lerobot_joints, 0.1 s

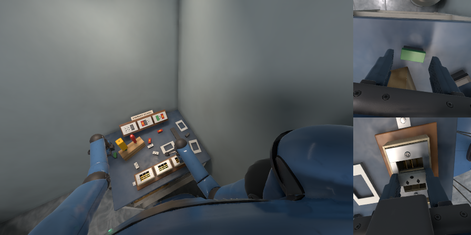R joints -14 -4 97 0 -92 94, 398 -135 66, 1 0 -100, -99 -17 -1, 46. L joints 15 30 49 0 -78 -103, 577 349 58, 0 0 -100, 100 3 0, 62. Torso joints 832. Base. Camera 99 -21 932, 61 -18 -77, -28 -96 0
{"right_j1.pos": -14.3, "right_j2.pos": -4.2, "right_j3.pos": 96.7, "right_j4.pos": -0.2, "right_j5.pos": -92.3, "right_j6.pos": 94.4, "right_grip.pos": 49, "left_j1.pos": 14.9, "left_j2.pos": 29.9, "left_j3.pos": 48.6, "left_j4.pos": -0.1, "left_j5.pos": -78.5, "left_j6.pos": -103.4, "left_grip.pos": 66, "t1.pos": 831.7, "forward.pos": 0.0, "left.pos": 0.0, "turn_left.pos": 0.0}

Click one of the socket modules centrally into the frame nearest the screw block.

{"right_j1.pos": -14.3, "right_j2.pos": -4.2, "right_j3.pos": 96.1, "right_j4.pos": 0.0, "right_j5.pos": -92.0, "right_j6.pos": 94.4, "right_grip.pos": 39, "left_j1.pos": 14.9, "left_j2.pos": 30.1, "left_j3.pos": 48.3, "left_j4.pos": -0.1, "left_j5.pos": -78.5, "left_j6.pos": -103.4, "left_grip.pos": 66, "t1.pos": 830.6, "forward.pos": 0.2, "left.pos": 0.0, "turn_left.pos": 0.0}
